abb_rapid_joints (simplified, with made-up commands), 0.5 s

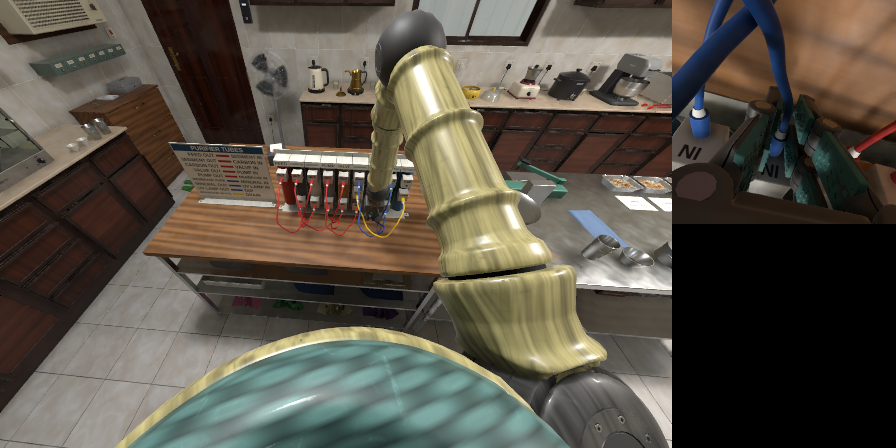R joints 118 6 -11 101 -22 5 36, 784 -398 74, 34 -14 -93, 37 93 0, 13. Torso joints 823. Base. Head -17 48. Camera 124 -23 827, 64 -20 -74, -29 -96 0
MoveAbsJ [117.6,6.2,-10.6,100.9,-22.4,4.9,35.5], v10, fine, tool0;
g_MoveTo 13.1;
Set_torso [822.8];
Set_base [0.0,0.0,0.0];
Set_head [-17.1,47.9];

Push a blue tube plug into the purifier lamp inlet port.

MoveAbsJ [117.6,5.9,-10.9,101.1,-22.2,5.9,35.6], v10, fine, tool0;
g_MoveTo 0.3;
Set_base [0.1,0.0,0.0];
